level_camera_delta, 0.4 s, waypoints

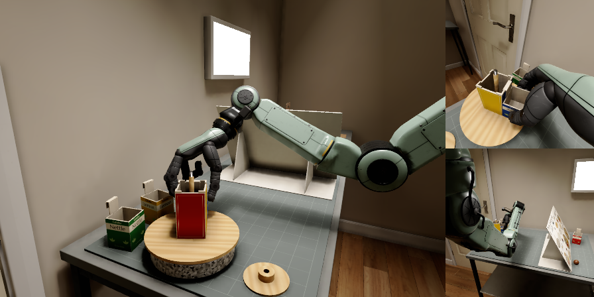R -65 263 582, 0 90 -44, -100 -1 -2, 53, tips 20 19 148, 30 90 150, 8 90 150, -14 51 68. Base. Camera 375, 0 26 97, 100 0 0

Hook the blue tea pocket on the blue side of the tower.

R500500500500499500505t500497500i500502500m500502500r500500500 B500500500
